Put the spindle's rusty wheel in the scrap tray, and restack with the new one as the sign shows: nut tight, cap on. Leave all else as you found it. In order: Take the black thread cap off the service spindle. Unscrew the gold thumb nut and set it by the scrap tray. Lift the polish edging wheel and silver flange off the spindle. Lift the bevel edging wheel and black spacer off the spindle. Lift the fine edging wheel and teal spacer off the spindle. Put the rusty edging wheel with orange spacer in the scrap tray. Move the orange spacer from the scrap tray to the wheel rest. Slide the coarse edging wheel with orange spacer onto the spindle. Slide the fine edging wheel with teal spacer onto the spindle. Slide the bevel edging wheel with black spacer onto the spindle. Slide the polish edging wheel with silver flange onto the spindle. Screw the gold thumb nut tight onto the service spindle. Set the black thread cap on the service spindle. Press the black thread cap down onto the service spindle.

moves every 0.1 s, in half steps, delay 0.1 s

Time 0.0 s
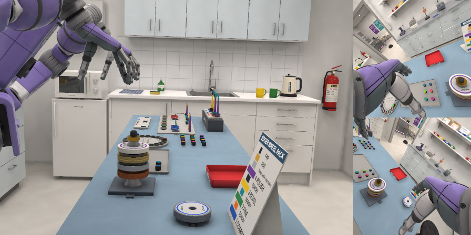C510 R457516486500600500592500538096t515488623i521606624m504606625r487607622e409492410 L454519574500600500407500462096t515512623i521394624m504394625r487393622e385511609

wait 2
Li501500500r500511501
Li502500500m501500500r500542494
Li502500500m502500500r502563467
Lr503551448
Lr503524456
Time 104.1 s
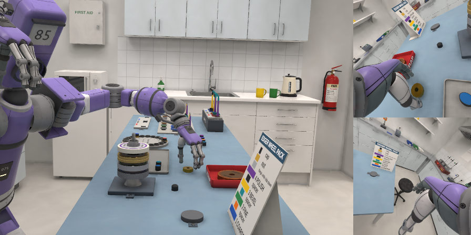C510 R418516448500600500588500452096t515488623i521606624m504606625r487607622e329493437 L516598586500600500433500575062t515490625i524413625m506414625r490460566e436543639

L500510500t501484498i499506500m500504499r500500498
L500510500t500499500i500503500m500502500r500500501
L500512500t500493499i500507500m500509499r500500499
L500514500t500508500i501501500m500501500r500500501
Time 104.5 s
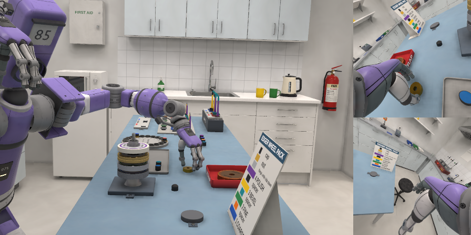C510 R418516448500600500588500452096t515488623i521606624m504606625r487607622e329493437 L516600586500600500433500575050t515483624i523418625m506418625r490460566e436544639

L500516500t500506500
L500510500i500498500
L500504500
hold
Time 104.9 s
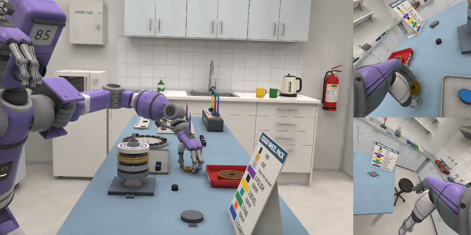C510 R418516448500600500588500452096t515488623i521606624m504606625r487607622e329493437 L516603586500600500433500575056t515489624i524418625m506417625r490460566e437544638

hold
Lt500496500i500503500m500502500
Lt500490500i500508500m500508500
Lt500487500i500512500m500512500
Li500510500m500511500
Lt500497500i500501500m500501500
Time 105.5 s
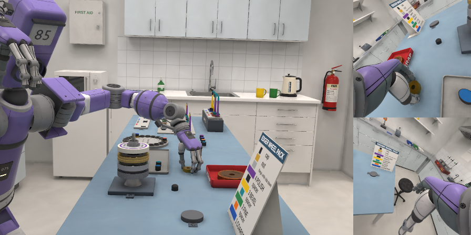C510 R418516448500600500588500452096t515488623i521606624m504606625r487607622e329493437 L516603586500600500433500575035t515479625i524428626m506429625r490460566e437544638

Lt501495498i500501499m500499499r500499498
Lt501489497i499504498m500501498r500500497
Lt501492498i499504499m500502499
L500496500t500491499i499508499m500505500r500500497
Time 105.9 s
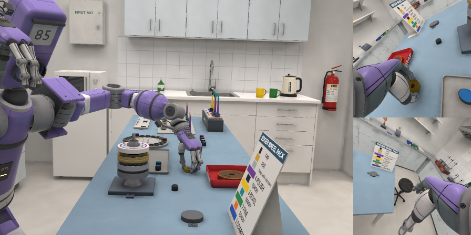C510 R418516448500600500588500452096t515488623i521606624m504606625r487607622e329493437 L516603586500600500433500575034t515476623i523427625m506427624r490460563e437544638

L500484498m500505500r500500497
L498466496
L488448487t501489498i500508499m500505499r500500497
L477436479t501487498
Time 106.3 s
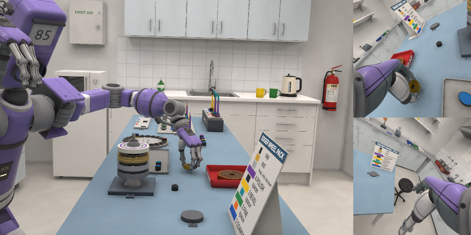C510 R418516448500600500588500452096t515488623i521606624m504606625r487607622e329493437 L515596585500600500433500575033t515477624i524429625m506429625r490460560e436543639

L463426464t501486497i499508498m500505498r500499497e489498505
L454420453
L447420446r500499498
L445426442t502486497m500505499r500499499
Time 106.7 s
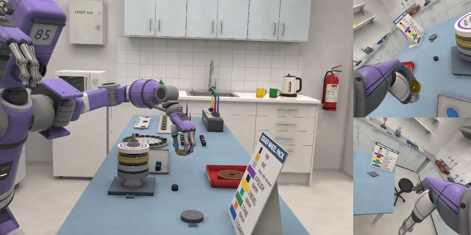C510 R418516448500600500588500452096t515488623i521606624m504606625r487607622e329492437 L506580576501600500433500575033t515477624i524429625m506429624r490459557e433542640

L442428439
L440432439500502502500r500499499
L438436437
L437438433
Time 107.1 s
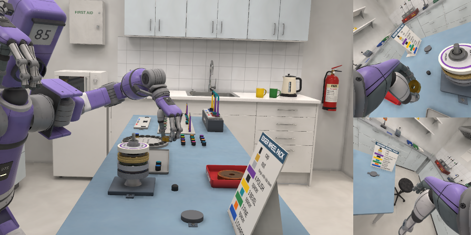C510 R418516448500600500588500452096t515488623i521606624m504606625r487607622e329492437 L493566563500600500434500575033t515477624i524429625m506429625r490457556e437543638

L435442433
L433444432
L433452432
L437464433e579504436
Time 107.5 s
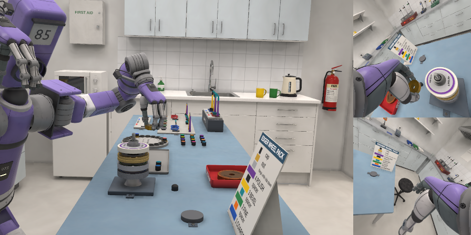C510 R418516448500600500588500452096t515488623i521606624m504606625r487607622e329492437 L479554549501600500434500575033t515477624i524429625m506429625r490457556e452547629

L447488444
L458506457
L475518475
L491520491
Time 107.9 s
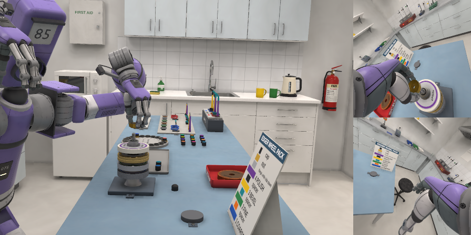C510 R418516448500600500588500452096t515488623i521606624m504606625r487607622e329492437 L470554539500600500434500575033t515477624i524429625m506429625r490457556e460547620

L498516500
L500506500
hold
hold
L500504500
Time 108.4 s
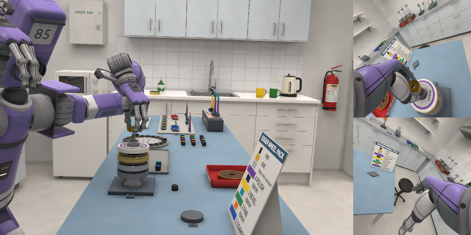C510 R418516448500600500588500452096t515488623i521606624m504606625r487607622e329492437 L470556539500600500434500575033t515477624i524429625m506429625r490457556e459547621

L500508500
L500514500
L500518500
L500520500
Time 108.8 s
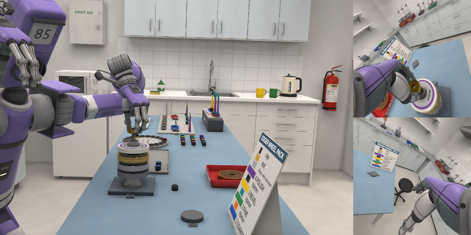C510 R418516448500600500588500452096t515488623i521606624m504606625r487607622e329492437 L470558539500600500434500575033t515477624i524429625m506429625r490457556e458548623

L500520500
L500512500
L500508498500504500500
L500502498498522500500
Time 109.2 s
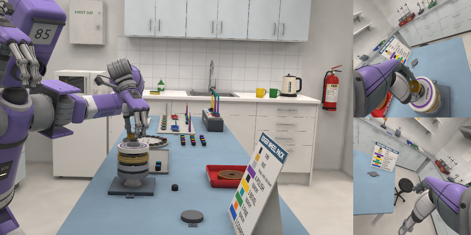C510 R418516448500600500588500452096t515488623i521606624m504606625r487607622e329492437 L470562539500600500434500575033t515477624i523429625m506429625r490457556e456548625

L500500498498544500500
L500502498500564500500
L500502498500572500500
L500500498500572500500
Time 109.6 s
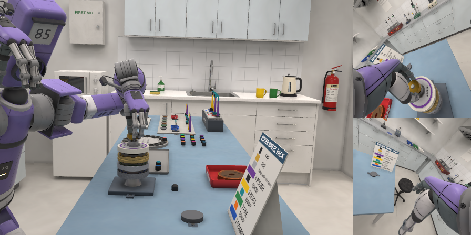C510 R418516448500600500588500452096t515488623i521606624m504606625r487607622e329492437 L470562539500600500464500593033t515477624i523429625m506430625r490457556e454549627

L498500498500564500500
L498502498500542500500
hold
hold
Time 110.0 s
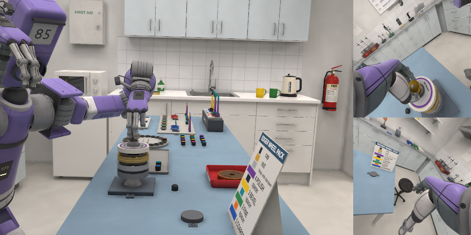C510 R418516448500600500588500452096t515488623i521606624m504606625r487607622e329492437 L470562539501600500501500600033t515477624i523429625m506430625r490457556e456551625

hold
L500506484t500489498i500505500m500503499
L502510468t500496500i500502500m500501500
L519510459500498502500t500498500i500498500m500498500e532510466
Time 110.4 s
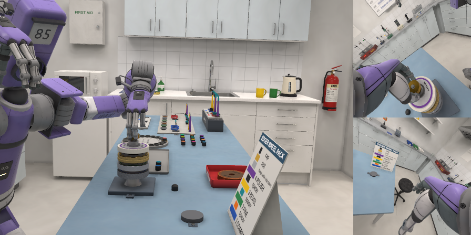C510 R418515449500600500588500452096t515488623i521606624m504606625r487607622e329492437 L470562538500600500501500600035t515482625i523432625m506432624r490457556e459552622

L533508456500494500500t501494499i500495500m500496501
L528504448498492500500t500490499i500495500m500496500
L507502445498492500500t503489499i500496500m500496500
L481500456500492500500t506496500i500494500m500494500r500501502
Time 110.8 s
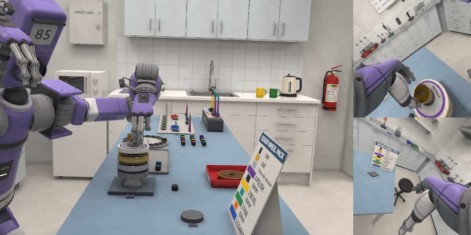C510 R419516448500600500588500452096t515488623i521606624m504606625r487607622e329492437 L475563528500600500497500600042t511484624i523427625m506427624r490457556e465554614

L462500472500492498500t506506500i500489500m500489500r500501505
L456500499500492500500t506511500i500490500m500489500r500501505
L458502521500492500500t506513500r500501506
L475502541500492500500t506516500m500497500r500501505
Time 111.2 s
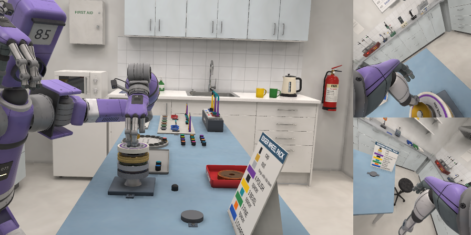C510 R418516448500600500588500452096t515488623i521606624m504606625r487607622e329492437 L468563525500600500493500600050t515481624i523416625m506416625r490459560e466553613

L498502553500490500500t502518500m500499501r500501504
L526502545500490500500t497516500r500501503
L544502529500492500500t494510499
L548502500500494502500t494504499r500500501
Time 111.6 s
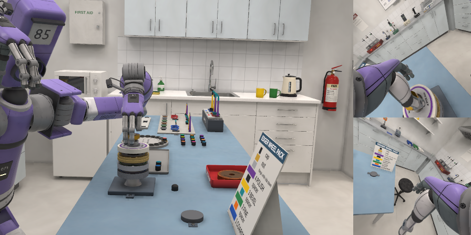C510 R418516448500600500588500452096t515488623i521606624m504606625r487607622e329492437 L469564534501600500487500599070t520499624i523415625m506414625r490460566e459552622

L542502479500494502500t496496500
L524500463502492500500t497492501
L503498455500492498500t498488501
L479500458500492498500t502487501
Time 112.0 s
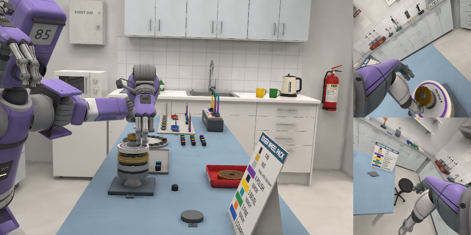C510 R418516448500600500588500452096t515488623i521606624m504606625r487607622e329492437 L477564529500600500482500598071t510501623i523415625m506414625r490460566e465554614

L458500473500492500500t508488501
L452502500500492500500t513492501
L455502526500492500500t514500501
L475504545500490500500t512508501
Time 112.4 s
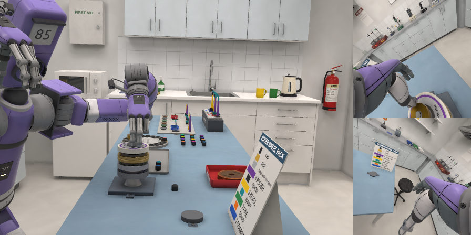C510 R418516448500600500588500452096t515488623i521606624m504606625r487607622e329492437 L470563525500600500478500598048t512478623i523415625m506414625r490460566e465553614

L500504552500490500500t506514501
L527504543500492500500t499516501
L546502527500494500500t494514500
L550502500500492500500t489509500
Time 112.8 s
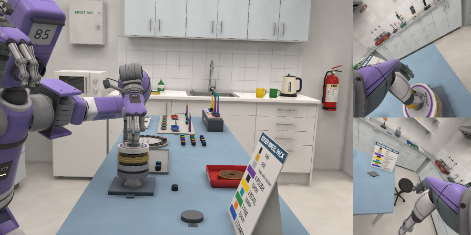C510 R418516448500600500588500452096t515488623i521606624m504606625r487607622e329492437 L472564534500600500472500596067t528497624i523415625m506414625r490460566e459552622

L545502476500492500500t488501500e523504475
L525500457498494500500t490495500
L502500449498494498500t494490500
L473500459500492498500t501489501
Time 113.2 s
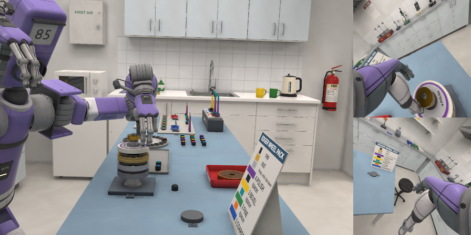C510 R419516449500600500588500452096t515488623i521606624m504606625r487607622e329492437 L478564529500600500468500595071t509501623i523415625m506414625r490460566e464553615

L455500477500492500500t507491501
L450502504500492500500t513495502
L457502529500490500500t516504502
L480504549500490500500t514513502
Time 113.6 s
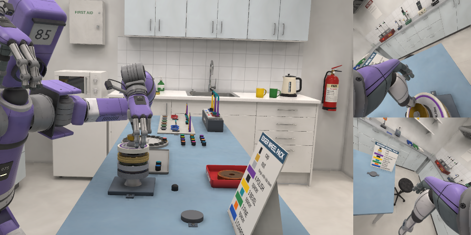C510 R418516448500600500588500452096t515488623i521606624m504606625r487607622e329492437 L471564525500600500464500593046t510476623i523415625m506414625r490460566e465552615

L505506556500490500500t507519501
L531504543500492500500t498519500
L547502522500492500500t494514499
L550502494500492500500t493507499
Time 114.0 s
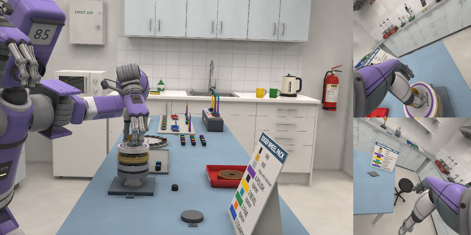C510 R418516448500600500588500452096t515488623i521606624m504606625r487607622e329492437 L473564535500600500458500591068t527498624i523415625m506414625r490460566e458551623

L539502473500492500500t492498500
L519500455498494498500t490492500
L496500448498494498500t494487500
L471500459500492500500t503487500
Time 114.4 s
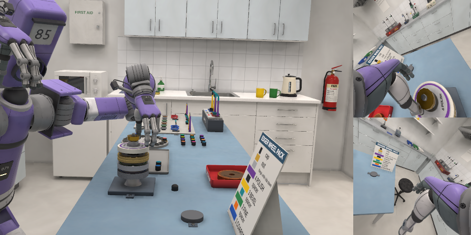C510 R419516449500600500588500452096t515488623i521606624m504606625r487607622e329492437 L480565530500600500454500589071t506501623i523415625m506414625r490460566e465553615

L453500482500490500500t510491501
L449502508500490500500t515498502
L456504534500490500500t515508502
L480506553500490500500t512516502
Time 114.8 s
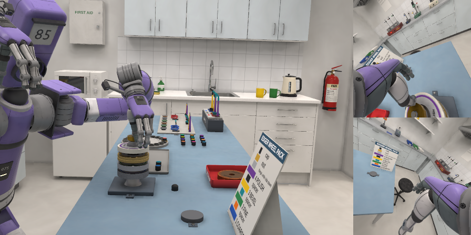C510 R418516448500600500588500452096t515488623i521606624m504606625r487607622e329492437 L472564526500600500450500587046t514476622i523415625m506414625r490460566e465552615

L505504558500492500500t503519501
L513502539t497515501
L508500515500498498500t494510500
Lt493502500
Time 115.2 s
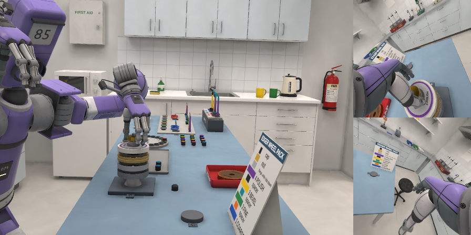C510 R418516448500600500588500452096t515488623i521606624m504606625r487607622e329492437 L472565536500600500446500584066t521496624i523415625m506414625r490460566e458550623

Lt495496500
Lt496494500
hold
L514502502500498500500t498496500
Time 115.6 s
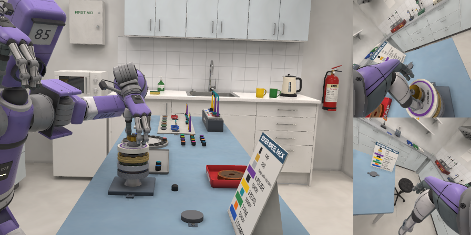C510 R418516448500600500588500452096t515488623i521606624m504606625r487607622e329492437 L472565536501600500446500584065t516495624i523415625m506414625r490460566e458550623

L537502504500496500500t498495501
L550500496500494500500
L549500474500492500500t498492501
L529500454500492500500t499490500e541506455
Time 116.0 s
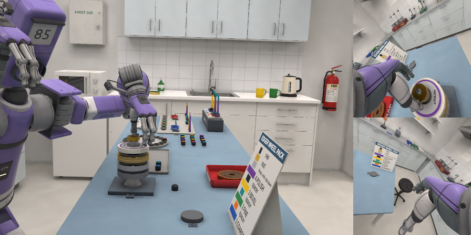C510 R418516448500600500588500452096t515488623i521606624m504606625r487607622e329492437 L479565536500600500443500582067t513497624i523415625m506414625r490460566e461552620

L501500445500494500500t502490500e542504447
L474500455500494500500t505492500
L452500472500492500500t507497500
L446500503500492498500t507502500
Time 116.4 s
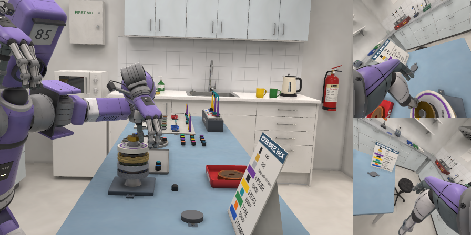C510 R418516448500600500588500452096t515488623i521606624m504606625r487607622e329492437 L478565526500600500440499580054t511484624i523415625m506414625r490460566e467552611

L452500532500492498500t506506500
L476500553500492500500t502508500
L505502560500492502500t499508500
L520500548t497507500
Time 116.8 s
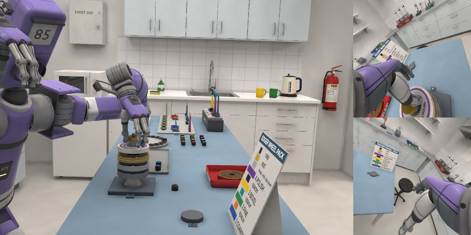C510 R418516448500600500588500452096t515488623i521606624m504606625r487607622e329492437 L471565534500600500434500576060t522490624i523415625m506414625r490460566e461550620

L515500524500498500500t494504500
L507500507t494502500
Lt496500500
Lt499498500
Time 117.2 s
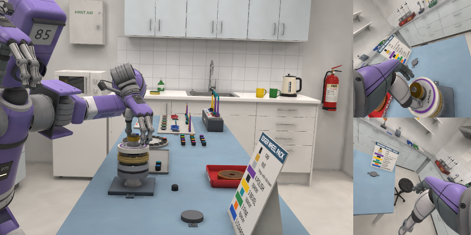C510 R418516448500600500588500452096t515488623i521606624m504606625r487607622e329492437 L473565537500600500434500575064t515494624i523415625m506414625r490460566e457549624

L492498503t500494501i500506501m500505500
L481494510
L479494513t500495500i500505500m500505500
L489494507i500505500m500505500
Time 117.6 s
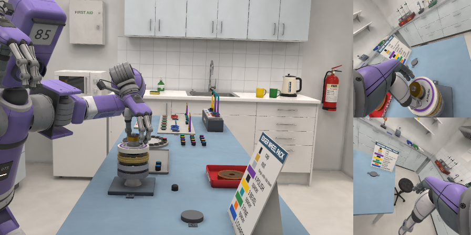C510 R418516448500600500588500452096t515488623i521606624m504606625r487607622e329492437 L471564539500600500434500575055t515489625i523420626m506419626r490460566e456549625

Lt500497500i500505500m500505500
Lt500496500i500505500m500505500
Lt500496500i500506500m500505500
Lt500495500i500506500m500505500
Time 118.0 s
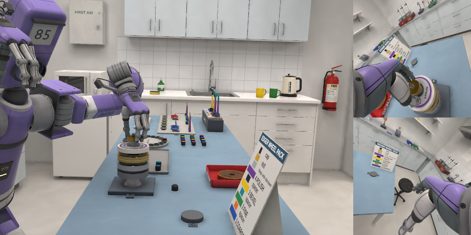C510 R418516448500600500588500452096t515488623i521606624m504606625r487607622e329492437 L470564539500600500434500575045t515485625i523426626m506424626r490460566e456548625

Lt500496500i500506500m500505500
Lt500495500i500501500m500505500
Lt500495500m500506500
Lt500495500m500500499
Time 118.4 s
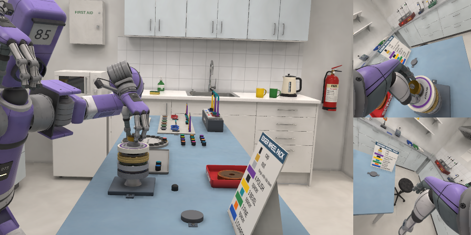C510 R418516448500600500588500452096t515488623i521606624m504606625r487607622e329492437 L470564539500600500434500575035t515479625i524429626m506429626r490460566e456548625

Lt501484497i499511498m500508497r500500499
Lt503469490i498520494m500516493r500500497
Lt505457481i497526491m499523490
L500500500r500500497
Lt504458481i497526491m499523490r500500497
Lt503464486i498522493m500520492r500500497
Lt502470490i498519495m500517494r500500497
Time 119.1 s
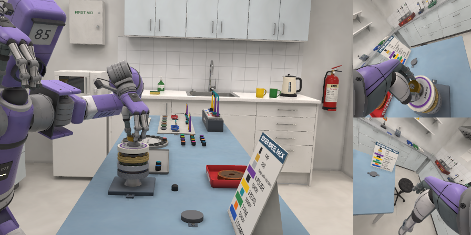C510 R418516448500600500588500452096t515488623i521606624m504606625r487607622e329492437 L470564539500600500434500575031t516477624i525431626m506431625r490460561e456548625

L500500500500504500500t502467488i497520494m499518493r500500497
L500500500498512500500t503463485i496522493m499520492
L498500500498522500500t503459483i496524492m499522491r500499498
L498500500500534500500t504457481i496525491m499522490r500499498
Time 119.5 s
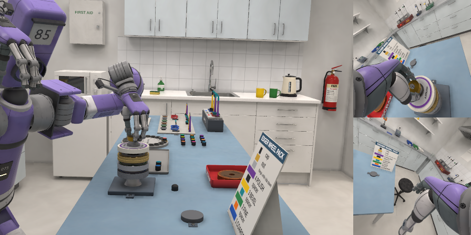C510 R418516448500600500588500452096t515488623i521606624m504606625r487607622e329492437 L470564539500600500440501580031t516477624i524431626m506431625r490460558e454548627

L500500500502542500500t503457481
L500500500500546500500r500499499
L498500500500548500500
L498500500500548500500
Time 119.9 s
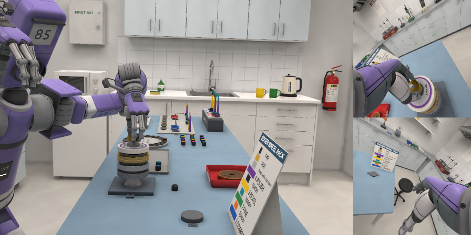C510 R418516448500600500588500452096t515488623i521606624m504606625r487607622e329492437 L470564539500600500468500595030t519477624i522431626m504433625r490458556e453549628

L498500500500550500500t498457481m502520491r499499499
L496500500500550500500
L496500500500550500500
L494500501500550502500t496457481i499527490m500518492e522508479
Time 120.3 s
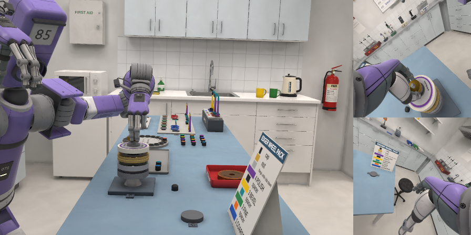C510 R419516448500600500588500452096t515488623i521606624m504606625r487607622e329492437 L471564539501600499502501600030t519477624i522430626m506434625r489457555e456551625

L494500501502542502500
L492500503502532500500
L496500502500488500500
Lt493458481m501516493
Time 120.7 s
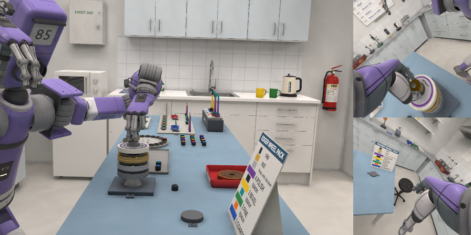C510 R419516448500600500588500452096t515488623i521606624m504606625r487607622e329492437 L471564539500600499516501599029t520477624i525430626m505435624r489457555e457551624

hold
hold
hold
L498500500t496475492i497516496m500510496
